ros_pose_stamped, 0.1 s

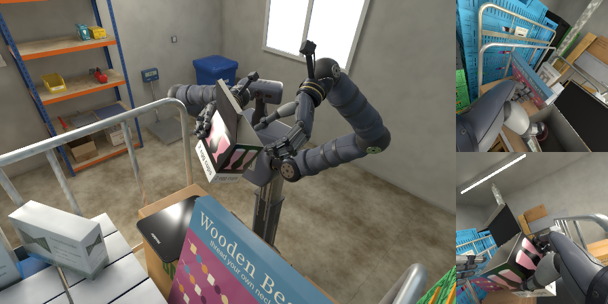R 445 204 1704, 51 81 -29, 82 -37 43, 83, tips 9 -1 125, 26 99 126, 0 95 128, -19 95 124, -30 104 103. L 434 336 1750, 73 -46 -50, -47 -87 13, 60, tips 15 -10 125, 21 -85 125, 4 -84 125, -12 -84 122, -27 -86 109. Camera 820 633 2071, -54 -58 -60, -74 67 1
right_pose: {position: {x: 0.4445, y: 0.2044, z: 1.7044}, orientation: {x: -0.597, y: -0.538, z: -0.574, w: 0.159}}
right_gripper: {position: 0.0829}
right_thumb: {thumb_x: 0.0092, thumb_y: -0.0009, thumb_z: 0.1249}
right_index: {index_x: 0.0258, index_y: 0.0992, index_z: 0.1261}
right_middle: {middle_x: -0.0004, middle_y: 0.0947, middle_z: 0.1284}
right_ring: {ring_x: -0.0191, ring_y: 0.0952, ring_z: 0.1239}
right_little: {little_x: -0.0305, little_y: 0.1038, little_z: 0.1026}
left_pose: {position: {x: 0.4345, y: 0.3360, z: 1.7496}, orientation: {x: 0.847, y: -0.180, z: 0.468, w: 0.174}}
left_gripper: {position: 0.0598}
left_thumb: {thumb_x: 0.0148, thumb_y: -0.0096, thumb_z: 0.1247}
left_index: {index_x: 0.0213, index_y: -0.0846, index_z: 0.1252}
left_middle: {middle_x: 0.0042, middle_y: -0.0842, middle_z: 0.1250}
left_ring: {ring_x: -0.0125, ring_y: -0.0844, ring_z: 0.1217}
left_little: {little_x: -0.0273, little_y: -0.0864, little_z: 0.1090}

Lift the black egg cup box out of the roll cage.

right_pose: {position: {x: 0.4453, y: 0.2037, z: 1.7045}, orientation: {x: -0.597, y: -0.537, z: -0.575, w: 0.159}}
right_gripper: {position: 0.0679}
right_thumb: {thumb_x: 0.0101, thumb_y: 0.0187, thumb_z: 0.1260}
right_index: {index_x: 0.0265, index_y: 0.0940, index_z: 0.1270}
right_middle: {middle_x: 0.0004, middle_y: 0.0895, middle_z: 0.1286}
right_ring: {ring_x: -0.0203, ring_y: 0.0869, ring_z: 0.1247}
right_little: {little_x: -0.0282, little_y: 0.1043, little_z: 0.1022}
left_pose: {position: {x: 0.4314, y: 0.3380, z: 1.7525}, orientation: {x: 0.848, y: -0.179, z: 0.467, w: 0.174}}
left_gripper: {position: 0.0594}
left_thumb: {thumb_x: 0.0149, thumb_y: -0.0097, thumb_z: 0.1247}
left_middle: {middle_x: 0.0043, middle_y: -0.0843, middle_z: 0.1249}
left_ring: {ring_x: -0.0124, ring_y: -0.0843, ring_z: 0.1216}
left_little: {little_x: -0.0276, little_y: -0.0865, little_z: 0.1090}
